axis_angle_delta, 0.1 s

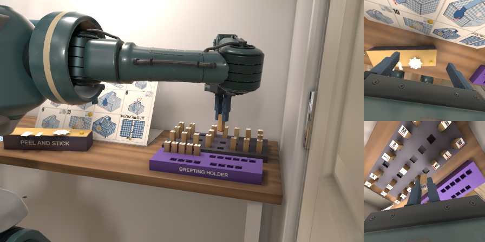R 407 -475 118, 1 0 -100, -55 -84 0, 15. L 356 -26 148, -1 0 -100, 0 -100 0, 110. Base. Camera -530 -570 353, 94 22 -26, 23 -97 3

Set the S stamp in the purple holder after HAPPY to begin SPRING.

right position: -4.4 0.3 -0.1; rotation: 0.01 -0.01 -1.00 22.8; gripper: 0.0
left position: 0.0 0.0 0.0
base: 0.0 0.0 0.0
